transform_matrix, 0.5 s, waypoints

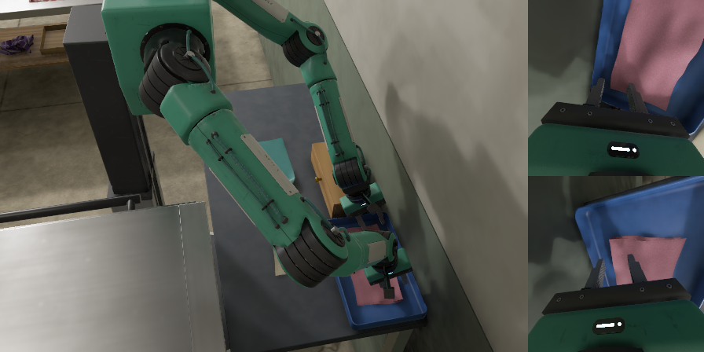R 569 -385 903, 37 3 -93, -93 -8 -37, 43. L 557 -193 907, 40 -15 -91, -92 -13 -38, 43. Base. Camera 167 -1048 2126, 6 66 -75, 100 -10 0
right matrix: 0.084 -0.927 0.366 0.569 -0.996 -0.078 0.030 -0.385 0.001 -0.367 -0.930 0.903; gripper: 0.043
left matrix: 0.060 -0.916 0.396 0.557 -0.979 -0.131 -0.155 -0.193 0.193 -0.378 -0.905 0.907; gripper: 0.043
base: 0.000 0.000 0.000

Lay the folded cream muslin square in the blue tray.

right matrix: 0.084 -0.994 0.075 0.505 -0.996 -0.084 0.005 -0.391 0.001 -0.075 -0.997 0.991
left matrix: 0.061 -0.993 0.099 0.492 -0.978 -0.080 -0.193 -0.198 0.200 -0.085 -0.976 0.992
base: 0.000 0.000 -0.001
